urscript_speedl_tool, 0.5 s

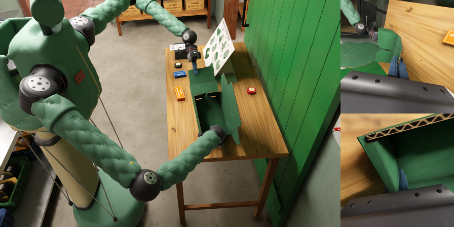R 178 1243 1047, 15 79 59, -15 -57 81, 9. L 76 1023 1359, 13 71 -70, -12 71 70, 2. Base. Camera 1263, -5 70 71, 100 7 0

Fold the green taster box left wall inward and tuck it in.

speedl(in_tool([0.001, 0.004, 0.001, 0.14, 0.00, -0.05]), a=5) # right
rq_move(240) # right
speedl(in_tool([0.000, 0.004, 0.022, -0.72, 0.02, -0.01]), a=5) # left
rq_move(255) # left
set_base([0.000, 0.000, 0.000])
